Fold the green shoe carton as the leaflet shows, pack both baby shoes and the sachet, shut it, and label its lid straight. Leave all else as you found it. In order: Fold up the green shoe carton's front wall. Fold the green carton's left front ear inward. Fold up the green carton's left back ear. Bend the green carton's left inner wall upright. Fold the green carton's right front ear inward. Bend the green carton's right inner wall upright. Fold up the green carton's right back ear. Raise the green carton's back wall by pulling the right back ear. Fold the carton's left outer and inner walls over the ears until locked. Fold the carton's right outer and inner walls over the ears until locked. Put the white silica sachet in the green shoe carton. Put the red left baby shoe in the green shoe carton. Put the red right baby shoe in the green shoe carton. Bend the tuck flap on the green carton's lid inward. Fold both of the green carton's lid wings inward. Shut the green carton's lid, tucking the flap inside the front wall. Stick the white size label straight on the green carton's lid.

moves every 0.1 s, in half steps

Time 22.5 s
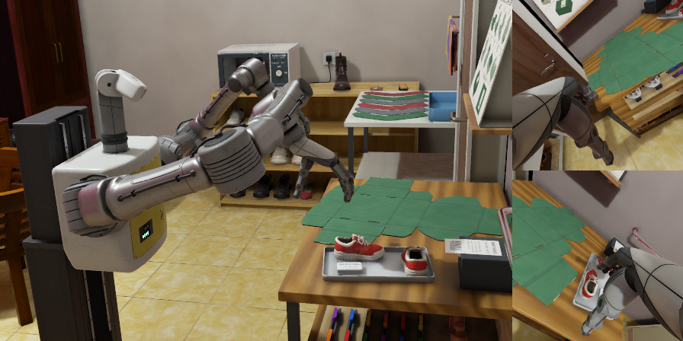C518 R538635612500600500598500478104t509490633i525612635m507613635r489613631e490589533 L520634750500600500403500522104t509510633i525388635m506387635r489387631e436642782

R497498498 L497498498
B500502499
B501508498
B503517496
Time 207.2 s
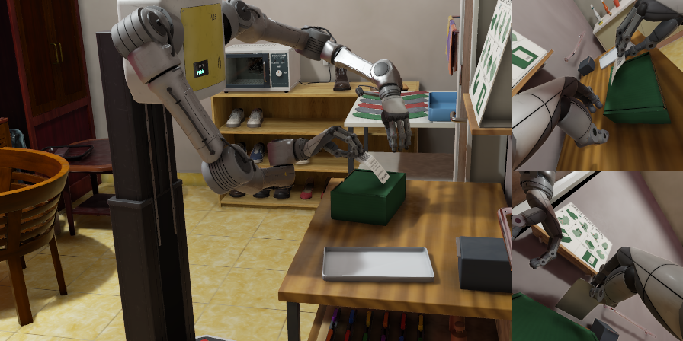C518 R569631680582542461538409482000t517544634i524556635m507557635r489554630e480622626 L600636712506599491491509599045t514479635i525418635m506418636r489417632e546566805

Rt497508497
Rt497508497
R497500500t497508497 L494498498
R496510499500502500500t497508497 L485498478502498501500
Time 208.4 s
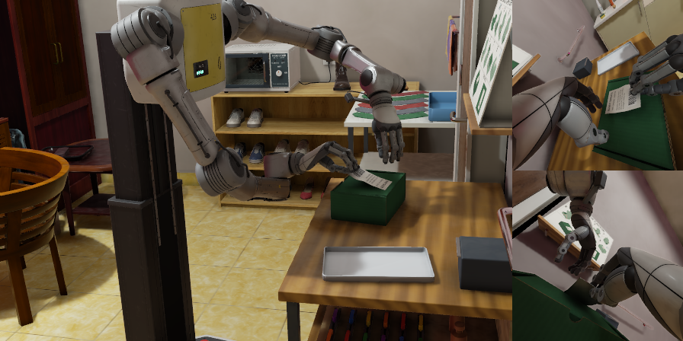C518 R565643681581543460539410481000t517543634i524556635m507557635r489554630e475625630 L588637688503600496483504598045t514479635i525418635m506418636r489417632e557566792

R485524506505500507500t496508497 L468502441503494502500
R489514504t496508497 L468508444
R494504501500500503500t496508497 L469516449500496503500
Rt496508497i500495498 L473534466
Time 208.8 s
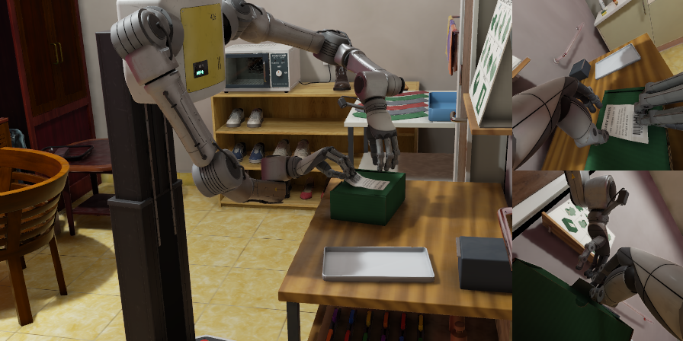C518 R563647681579547460542412479000t517543634i524556635m507556635r489554630e473626632 L582639677501600498479502598045t514479635i525418635m506418636r489417632e561569784

Rt496508497 L481548485502498501500
Rt496508497 L488544498
Rt496508498m499496498 L492532501
Rt496508498i499496499 L494524501
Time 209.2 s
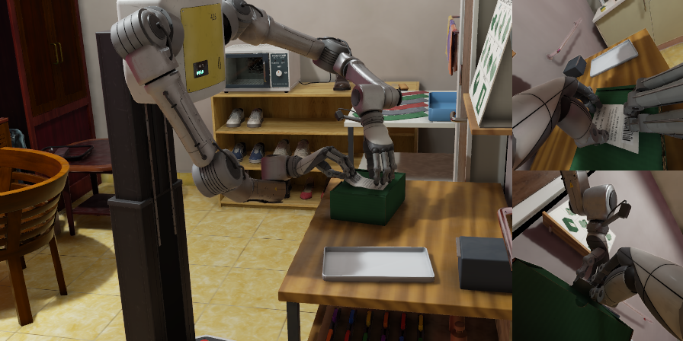C518 R563647681579547460542412479000t517543634i526556635m507556635r489554630e473626632 L580648675500600499478501598045t514479635i525418635m506418636r489417632e560575781

Rt496509497 L496520499
Rt496510497 L498514499
Rt496510497i498495498
Rt496510497 Lt500500499
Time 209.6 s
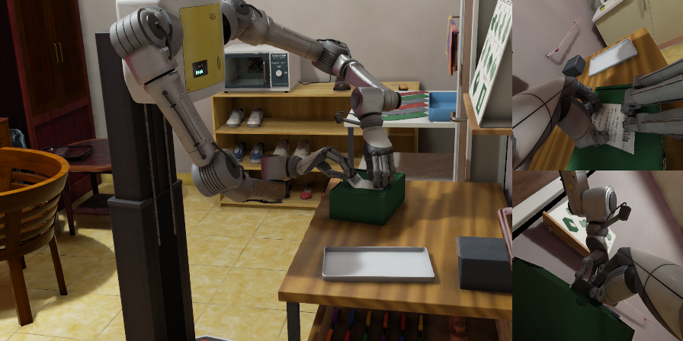C518 R563647681579547460542412479000t517543634i525556636m506556635r489555631e473626632 L580649675500600499478501598046t513481634i525418635m506419635r489417632e560576781

Rt496510496m500496498 Lt500499499i499500500
Rt497508497i499496498m500497498
Rt499502499i500499499m500499499r500499500
Rt500499500i500501500m500501500r500501500
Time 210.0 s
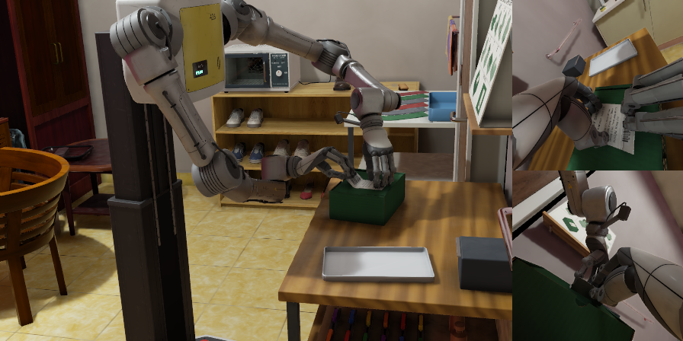C518 R563647681579547460542412479000t517543634i525556635m506556635r489556631e473626632 L580650675500600498478502598046t513482633i525419635m506419635r489417632e559576781

Lt500494500i500502500m500501500
Ri500502501m500502501r500501500 Lt501490499i500505499m500502500
Rt500500499i500502500m500502500r500502500 Lt501488499i500506499
Rt500498500i500503500m500504500r500504500 Lt501489499
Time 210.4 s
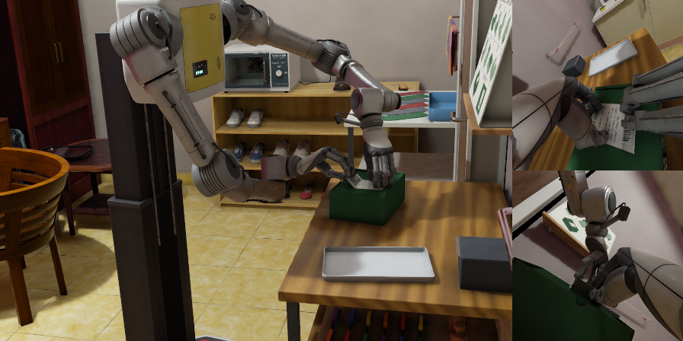C518 R563647681579547460542412479002t517540635i525558636m506558635r489557631e473626632 L580650675500600498478502598040t514478633i525423634m507420634r489417632e559576781

Rt499495500i500508500m500507500r500508500 Lt500493500i500500501
Rt499494499r500508500 Lt500497500i500498501m500501501
Rt499494499m500504500 Lt500499500i500497501m500500501
Lt499500500i500497500
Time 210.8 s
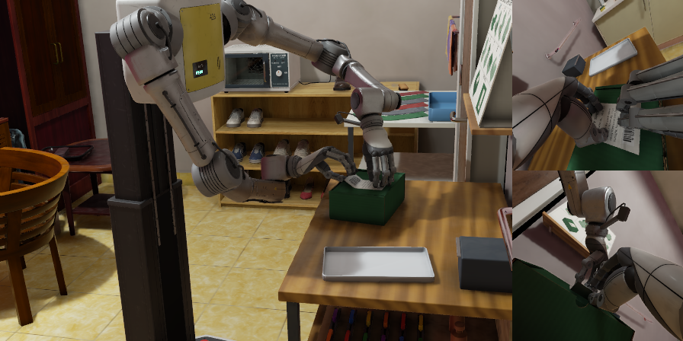C518 R563647682579547461542412479015t516533634i525565636m506565635r489566631e473626632 L580650675500600498479502598038t514476634i525424635m507420634r489417632e559576781

Lt499501500i500496500
Lt499502500
R494498501t500499500 L498510503m500499501
R492498501t500500501 Lm500498501
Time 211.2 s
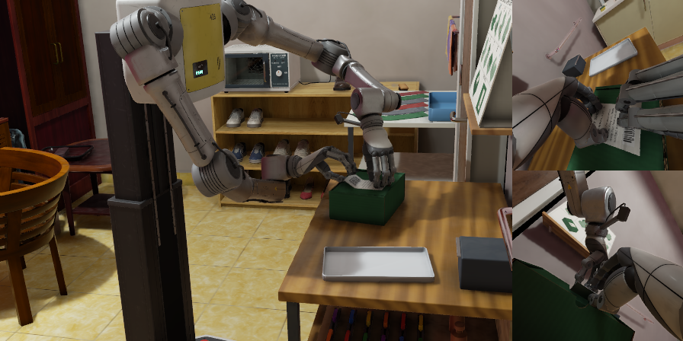C518 R563647681579547460542412479016t516533634i525565636m506565635r489566631e473626632 L580650675500600498478502598039t514477633i525421635m507421634r489417632e559576781

R490498503
R489498504t500501500 Lt499502501
R488496503
R486496504t500502499 Li500498501
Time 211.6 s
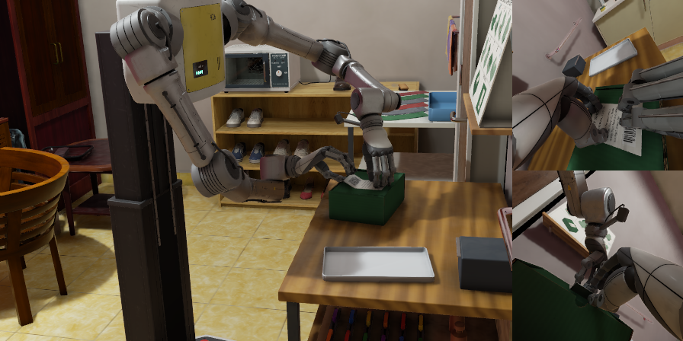C518 R562647682579547460542412479017t515532635i525565636m506565635r489566631e473626632 L580650675500600498478502598040t514476633i525420635m507420634r489417632e559576781

R482496506t501503499
R481496508
R485494506t501504499
Lt500501500
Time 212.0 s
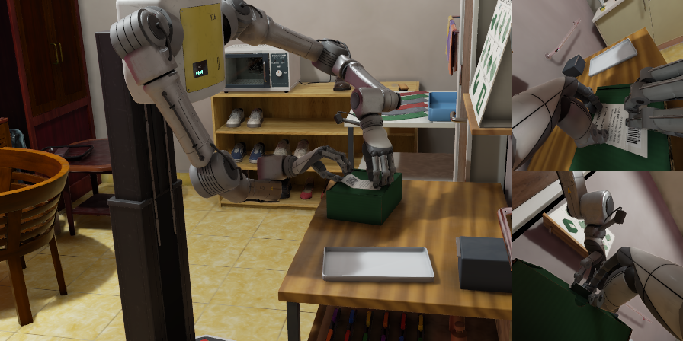C518 R560647683579547460542412479017t516532635i525565636m506565635r489566631e471627632 L579650675500600498478502598041t514478634i525421635m507420635r489417632e559576781

Li500498500
Rt501504499
Rt501504499
R492496504t501505499
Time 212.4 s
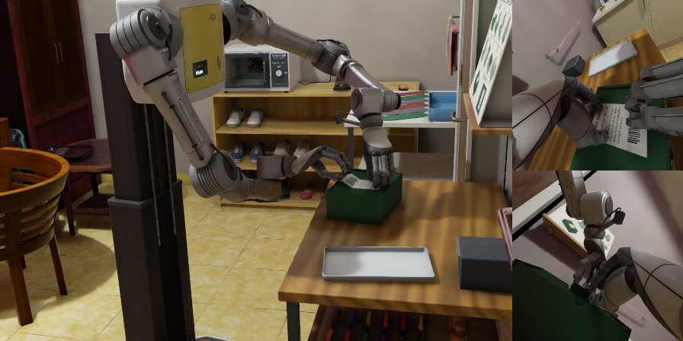C518 R560646683579547460542412479016t516533634i525565636m506565635r489566631e471627632 L580650675500600498479502598042t514478634i525421635m507420634r489417632e559576781

R491496505
R488496506
R487494507t501503499
R486496504t500499500e503498500
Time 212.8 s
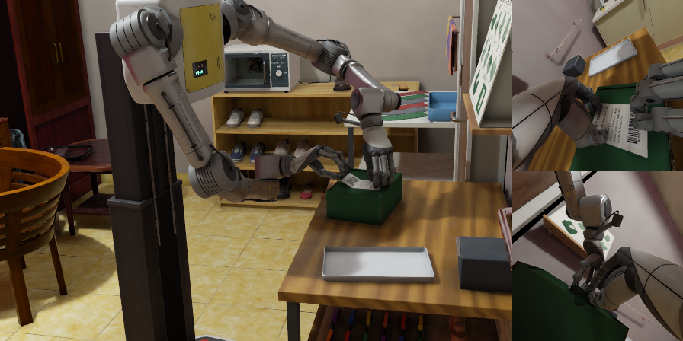C518 R558646684579547460542412479012t516537634i525565636m506565635r489566631e470627632 L580650675500600498478502598042t514478634i525421635m507420634r489417632e559576781

R490498503
R494500501
hold
hold
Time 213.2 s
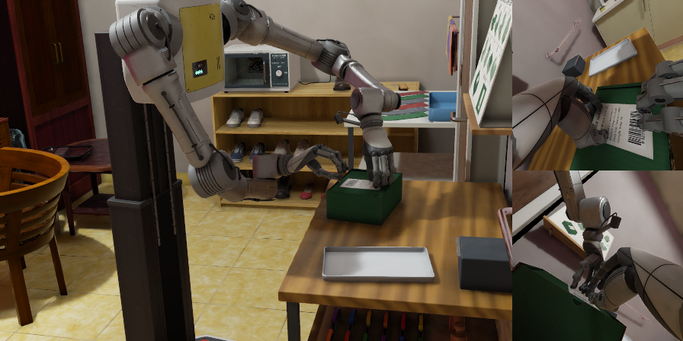C518 R557646685579547460542412479013t516536634i525565636m506565635r489566631e471627632 L580650675500600498479502598042t514478634i525420635m507420635r489417632e559576781

R498498499
R494500501502500501500
R477508510505500509500
R458518523509498517500
R449524529513498523500
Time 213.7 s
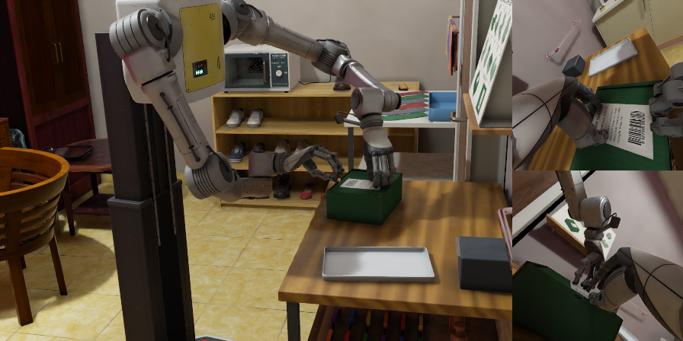C518 R552648687576553463548415476013t516536634i525565636m506565635r489566631e467628633 L580650675500600498479502598042t514478634i525420635m507420635r489417632e559576781

R452530525511500524500
R474548513508500516500
R500560500
R516544490502500501500 L499506502
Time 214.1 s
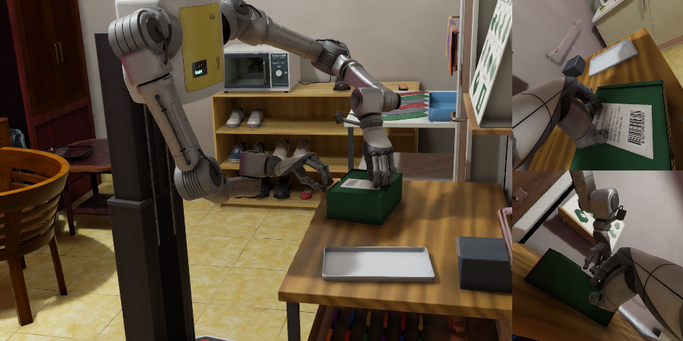C518 R547658690569564466557423472013t516536634i525565636m506565635r489566631e461630637 L580650675500600498479502598042t514478634i525420635m507420635r489417632e559576781

R520516488 L496504502500502500500
R513500493 L484502508500512500500
L472504513500524500500
R500498497m501502501 L461504517500530500500t500500501i500503500m500503500r500509500
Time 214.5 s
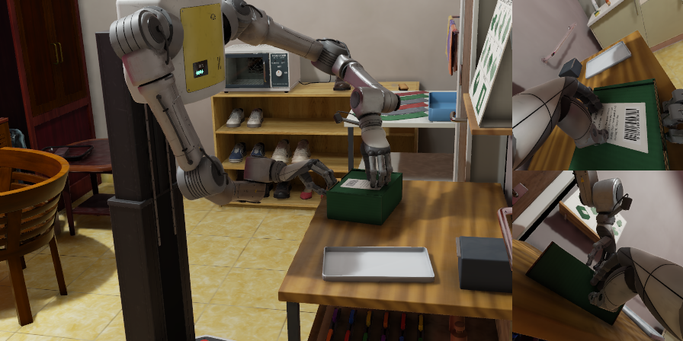C518 R550660689569564466557423472013t516536634i525565636m506564634r489566631e462630637 L577650676500600498487502599043t514478634i525419635m506419635r489417632e559576782

L461504517500532500500t500501500i500499500m500500501r500500499
Rm501503501 L462504518500532500500i500499500m500499500
L462504518502532501500t499503500r500496500
Rm500504501 L461502517502532501500t499504500
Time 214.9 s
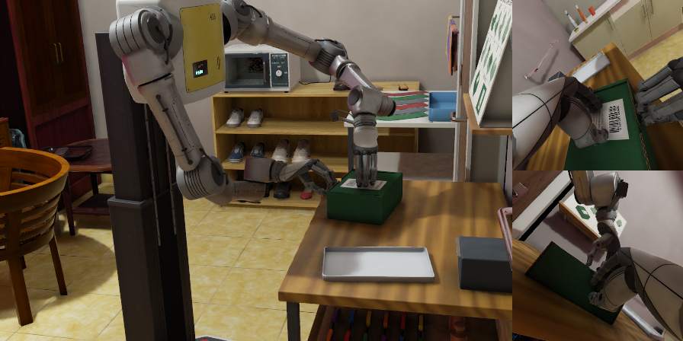C518 R550660689569564466557423472013t516536634i525565636m507564635r489566631e462630637 L570650680500600498509502600042t514478634i525419635m506419635r489418631e557576785

L462502516500532500500
Rm500504502 L461502517500530500500
R494496498m500504502 L463496517499528502500t499503501
R469484491502500504500e490504477 L477460513499518502500
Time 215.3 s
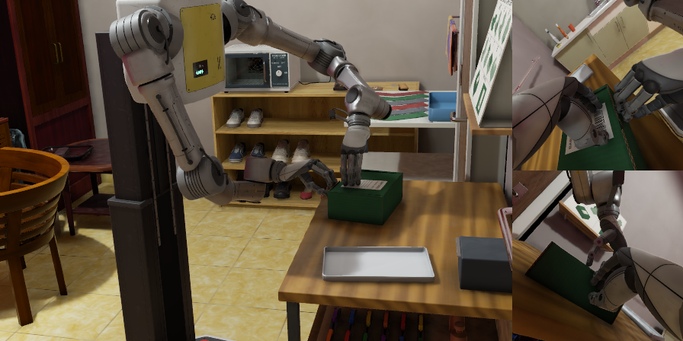C518 R549660689569564466557423472014t516536634i525565636m507566636r489566631e462630636 L563650683500600498531502595046t513481634i525419635m506419635r489418632e556577786

R445470476502500507500 L494424513t500501500e511452519
R446454452504500508500m500499499 L515422535499494502500t500498500
R459444429505500509500m500498499 L531448563496488502500
R467440420506500512500m500498499 L544472583493484502500
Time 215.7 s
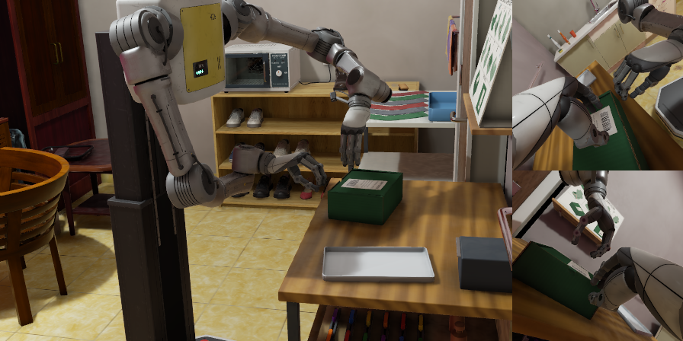C518 R541653682566569468562427470015t516536634i525565636m507568636r489566631e456631624 L564637689500600497531503595046t513481634i525419635m506419635r489418632e555567795

R470440419504500511500e478496419 L547486591493482502500
R471440418504502511500e481490421 L549494593494480501500
R474444420505502509500e481488431 L549494593494480501500
R483462448 L550494591494482501500
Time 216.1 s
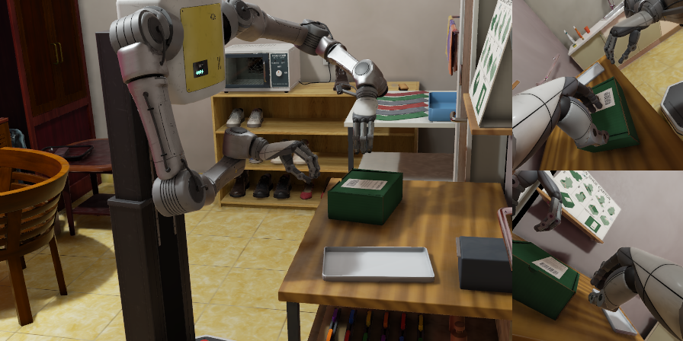C518 R535641665559576472568435467014t516536634i525565636m507566635r489566631e451630607 L574635707499600492518508598045t513480634i525419635m506419635r489418632e544561809

L549494593494482501500
R497498498 L549494593494482501500
L545494587494482501500
R497500500499500502500 L526496554497488500500
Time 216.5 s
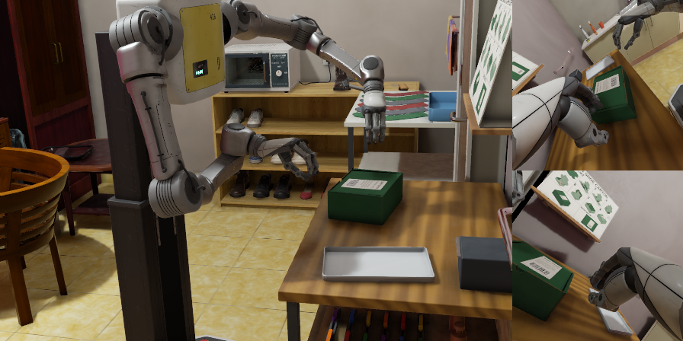C518 R533638661558576472569436466014t516536634i525565636m507566635r489566631e450629605 L585633727499599487505513599045t513480634i525419635m506419635r489418632e535558817

L506496518
hold
L498498496501500498500
hold
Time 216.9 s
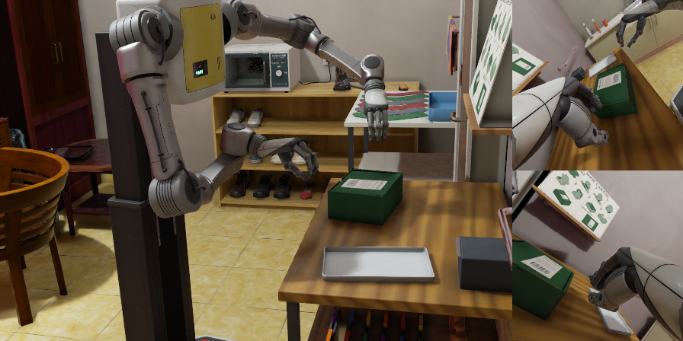C518 R533638661557577472569436467014t516536634i525565636m507566635r489566631e450629605 L587633731499599486502514599045t513480634i525419635m506419635r489418632e534557818

R497498500
hold
hold
hold
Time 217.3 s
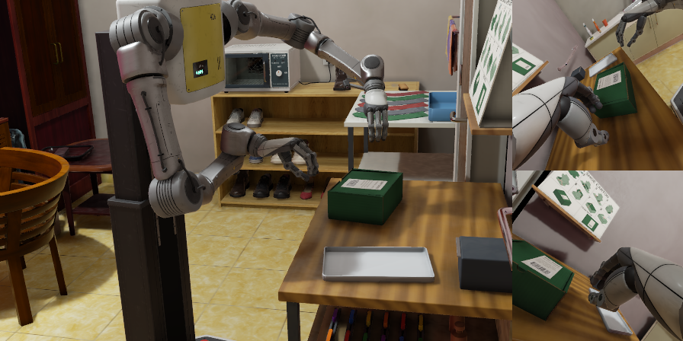C518 R533638661557577472569436467014t516536634i525565636m507566635r489566631e450629605 L587633731500599486502514599045t513480634i525419635m506419635r489418632e534557818

R484488498t500498501i500502500m500502500r500502500 L491486508t500501499i500498500m500498500r500498500
R473474496t499494501i500506500m500505500r500505500e475506506 L487474520t499505499i500494500m500495500r500494500
R467468494t499492500i500509500m500508500r500509500e460510512 L482466526t499508500i500491500m500492500r500491500
R467468494t498490500i500510500m500510500r500510500e465508508 L482468526t498510500i500490500m500490500r500490500
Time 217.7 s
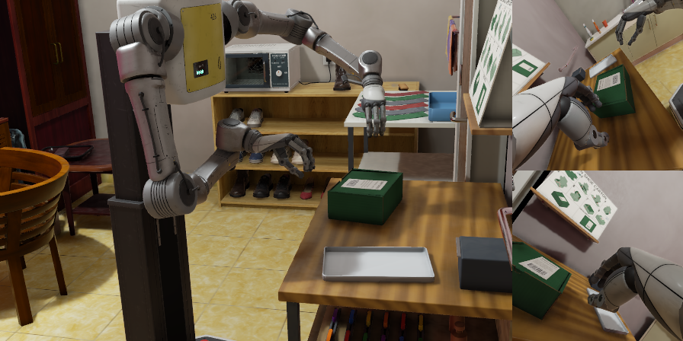C518 R529634660557577472569436467024t515530635i525571636m507571635r489571631e445631606 L586629735500599486501514599055t513485634i525413635m506414635r489413632e531552821

R468470492t498489500i500511500m500511500r500511500e478504503 L483468525
R471470492t498489500i500511500m500511500r500511500e471506508 L486470524
R471470492t498489500i500511500m500511500r500511500e459508516 L486470524
R471472495e466506514 L484472523
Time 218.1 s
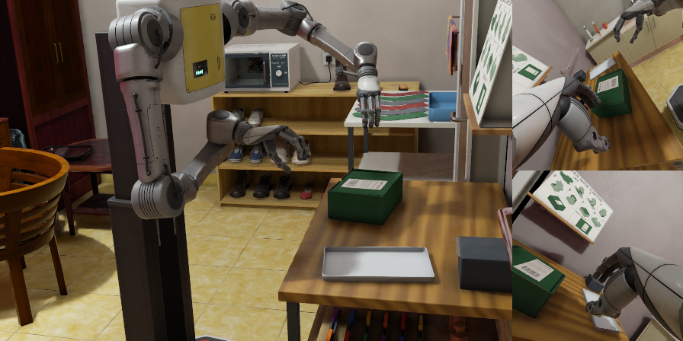C518 R523628659557577472569436467052t513517635i525585636m507585635r489586631e438632608 L583623740500599486502514599069t512492634i525407635m506407635r489406632e527545824

R480482497 L488480516
hold
Rt500500499
hold
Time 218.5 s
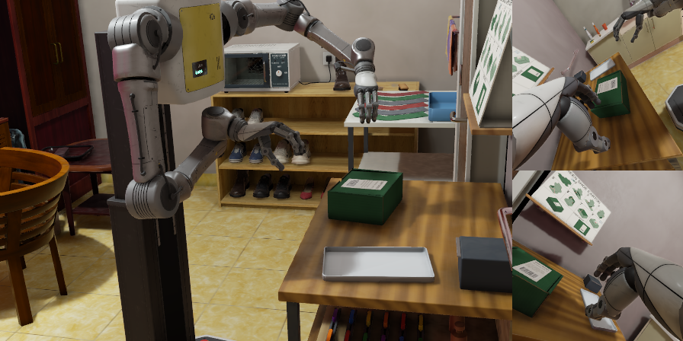C518 R521626659557577472569436467059t512513634i525589636m507589635r489589631e436632608 L582620742500599486502514599069t512492634i525407635m506406635r489406632e526542825

hold
R496498499
R493498499 L493496499
R494498498
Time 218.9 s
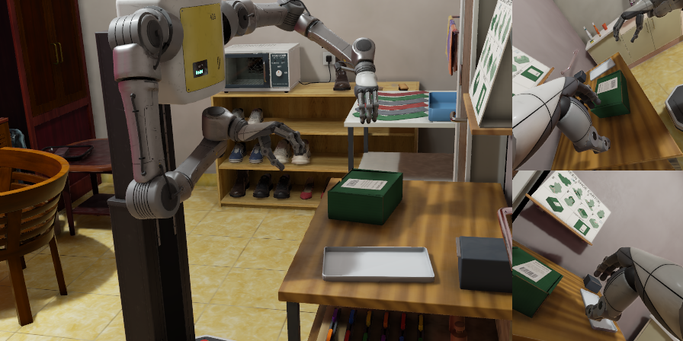C518 R521626659557577472569436467059t513513634i525589636m507589635r489589631e436632608 L581620742500599486502514599069t512492634i525407635m506406635r489406632e526542825

hold
hold
hold
hold
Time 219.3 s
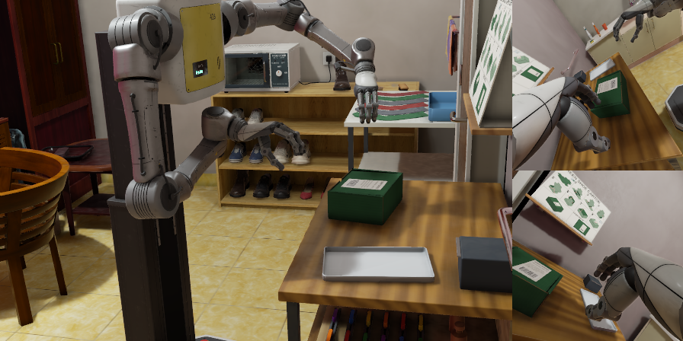C518 R521626658557577472569436467059t513513634i525589636m507589635r489589631e436632608 L581620742500599486502514599069t512492634i525407635m506406635r489406632e526542825

hold
hold
hold
hold
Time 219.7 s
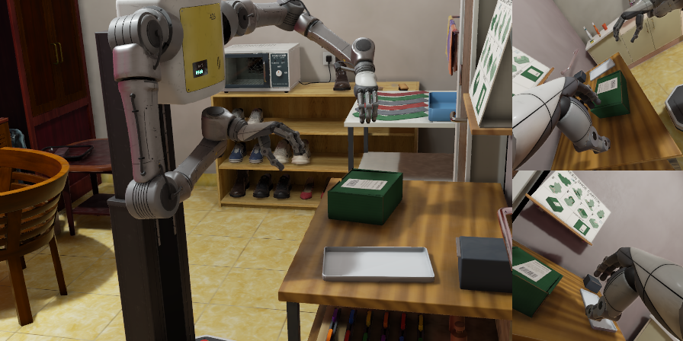C518 R521626659557577472569436467059t513513634i525589636m507589635r489589631e436632608 L581620742500599486502514599069t512492634i525407635m506406635r489406632e526542825

hold
hold
hold
hold
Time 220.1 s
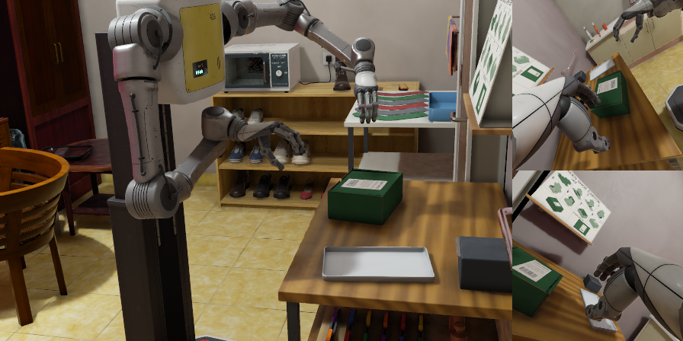C518 R521626659557577472569436467059t513513634i525589636m507589635r489589631e436632608 L581620742500599486502514599069t512492634i525407635m506406635r489406632e526542825

done
